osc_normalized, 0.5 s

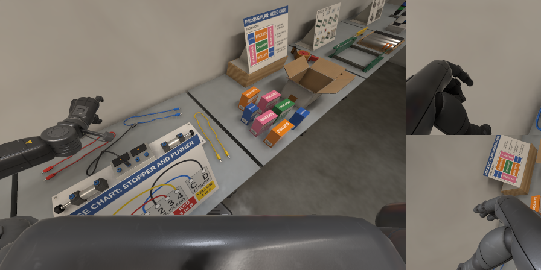R 365 -183 643, 52 85 -7, 81 -52 -27, 96, tips 15 -12 123, 21 106 124, 4 106 125, -13 107 122, -28 104 102. L 465 428 224, 60 31 -74, -79 13 -59, 47, tips 15 -4 123, 15 -89 124, 6 -44 74, -10 -40 66, -21 -40 59. Base. Head 0 56. Camera 67 1 640, 55 0 -83, 0 -100 0

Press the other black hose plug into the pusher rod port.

[0.004, 0.000, -0.001, 0.000, 0.000, 0.000, -1.00, 0.000, 0.000, 0.000, 0.000, 0.000, 0.000, 0.000, 0.000, 0.000, 0.000, 0.000, 0.000, 0.000, 0.000, 0.000, 0.352, -0.013, -0.172, -0.403, 0.132, 0.368, 0.01, 0.000, 0.000, 0.000, 0.000, 0.000, 0.000, 0.000, 0.000, 0.000, 0.000, 0.000, 0.000, 0.000, 0.000, 0.000, 0.000, 0.000, 0.000, 0.000, 0.000]
